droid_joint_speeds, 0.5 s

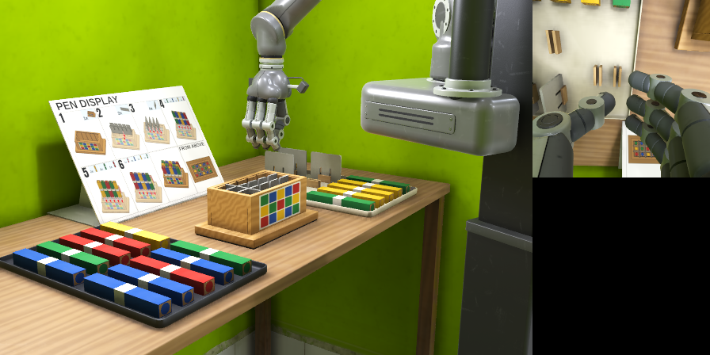R joints 25 53 37 89 -52 59 -103, 667 4 144, -1 2 -100, -37 93 2, 13, tips 0 -19 176, 30 17 178, 0 17 178, -30 17 179. Torso joints 836. Base. Camera -644 863 433, 82 -53 -24, -54 -84 0

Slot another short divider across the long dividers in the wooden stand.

[-0.06, 0.33, -0.12, -0.75, -0.05, 0.38, -0.51, 0.92, 0.000, 0.000, 0.000, 0.000, 0.000, 0.000, 0.000, 0.000, 0.000, 0.000, 0.000, 0.000, 0.000, 0.000, 0.000, 0.000]
